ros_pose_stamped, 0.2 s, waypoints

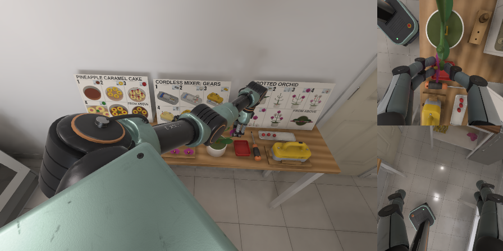R 381 -496 640, 35 -30 -89, -45 -89 12, 126, tips 0 -75 146, 12 74 147, -12 74 147. L 613 311 165, -18 3 -98, 66 74 -9, 12, tips 0 14 144, 12 -15 146, -12 -15 146. Base. Head 50 50. Camera 103 57 833, 41 50 -77, 77 -64 0
right_pose: {position: {x: 0.3807, y: -0.4962, z: 0.6400}, orientation: {x: 0.948, y: -0.213, z: 0.211, w: 0.110}}
right_gripper: {position: 0.1261}
right_thumb: {thumb_x: 0.0000, thumb_y: -0.0749, thumb_z: 0.1456}
right_index: {index_x: 0.0115, index_y: 0.0737, index_z: 0.1467}
right_middle: {middle_x: -0.0115, middle_y: 0.0737, middle_z: 0.1467}
left_pose: {position: {x: 0.6129, y: 0.3109, z: 0.1649}, orientation: {x: -0.359, y: -0.929, z: 0.016, w: 0.090}}
left_gripper: {position: 0.0125}
left_thumb: {thumb_x: 0.0000, thumb_y: 0.0141, thumb_z: 0.1444}
left_index: {index_x: 0.0115, index_y: -0.0154, index_z: 0.1459}
left_middle: {middle_x: -0.0115, middle_y: -0.0155, middle_z: 0.1460}
base: {forward: 0.0000, left: 0.0000, turn_left: 0.000}
head: {pan: 0.877, tilt: 0.872}

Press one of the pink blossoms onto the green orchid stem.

right_pose: {position: {x: 0.3809, y: -0.4952, z: 0.6404}, orientation: {x: 0.948, y: -0.212, z: 0.211, w: 0.110}}
right_index: {index_x: 0.0115, index_y: 0.0736, index_z: 0.1468}
right_middle: {middle_x: -0.0115, middle_y: 0.0736, middle_z: 0.1468}
left_pose: {position: {x: 0.6127, y: 0.3115, z: 0.1682}, orientation: {x: -0.359, y: -0.929, z: 0.016, w: 0.090}}
left_gripper: {position: 0.0005}
left_thumb: {thumb_x: 0.0000, thumb_y: -0.0155, thumb_z: 0.1269}
left_index: {index_x: 0.0115, index_y: 0.0104, index_z: 0.1330}
left_middle: {middle_x: -0.0115, middle_y: 0.0108, middle_z: 0.1327}
head: {pan: 0.875, tilt: 0.871}
